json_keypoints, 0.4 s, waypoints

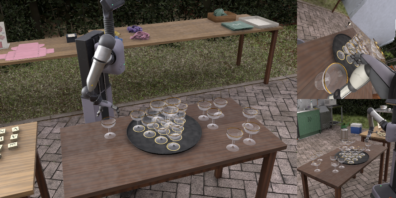R 205 -362 149, 0 0 -100, 76 65 0, 81, tips 13 -21 97, 18 99 98, 3 100 99, -11 100 96. Base. Camera 1033 -1608 1055, -36 80 -48, 92 40 -3
{"arm": {"points": [204.3, -362.8, 269.3, 166.6, -395.1, 149.0, 243.1, -329.8, 149.5], "thumb": [12.9, -20.8, 97.2], "index": [17.5, 99.4, 97.8], "middle": [3.0, 100.1, 99.3], "ring": [-11.0, 100.2, 96.1]}, "base": [0.0, 0.0, 0.000]}

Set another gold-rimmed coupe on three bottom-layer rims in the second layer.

{"arm": {"points": [205.9, -362.3, 226.8, 167.7, -394.8, 106.8, 244.5, -329.9, 106.9], "thumb": [12.9, -21.0, 97.1], "index": [17.7, 100.4, 97.3], "middle": [3.1, 100.1, 99.3], "ring": [-10.9, 100.2, 96.0]}}
